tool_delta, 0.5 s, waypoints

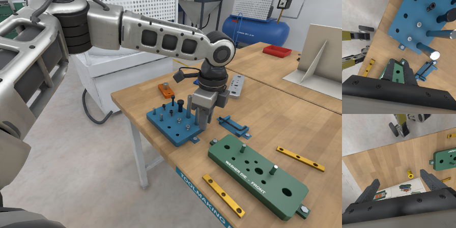R 379 210 -21, 1 100 0, -62 0 79, 110. L 100 325 362, 1 100 0, 54 -1 84, 24. Base. Head 29 39. Camera 427, 0 63 77, 100 0 0

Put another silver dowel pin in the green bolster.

R500500500 L648505511500501500500
